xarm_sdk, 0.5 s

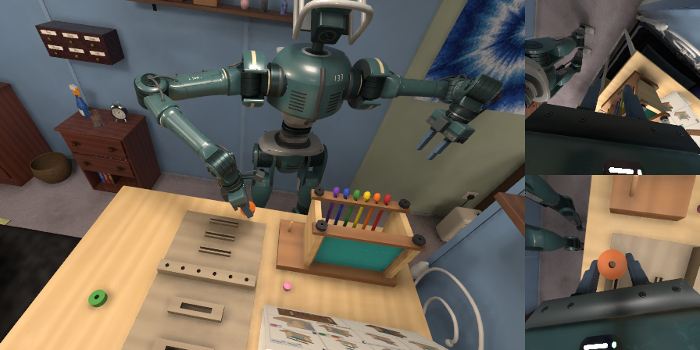R 383 -240 102, -2 38 -92, 99 12 3, 46. L 334 324 294, 2 -20 -98, 99 11 -1, 39. Base. Camera 869 -304 719, -71 15 -69, 12 99 9
right.set_servo_cartesian([383.1, -239.9, 102.2, 178.4, -22.6, 97.2])
right.set_gripper_position(358)
left.set_servo_cartesian([334.2, 324.1, 294.1, -179.6, 11.8, 96.3])
left.set_gripper_position(302)
base.move(0.0, 0.0, 0.0)

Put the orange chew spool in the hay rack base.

right.set_servo_cartesian([422.5, -146.1, 108.8, 179.7, -27.8, 78.3])
right.set_gripper_position(284)
left.set_servo_cartesian([334.0, 323.9, 294.3, -179.6, 11.8, 96.3])
